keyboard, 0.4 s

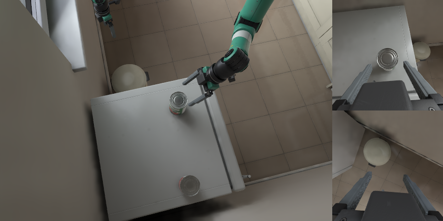R -291 1053 763, -1 100 0, -56 0 83, 80. L 94 849 325, -53 84 -13, -23 0 97, 80. Base. Camera 1863, 1 96 29, 100 -1 0

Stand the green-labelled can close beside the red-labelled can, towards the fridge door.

R> a1 f22 l1 L> f18
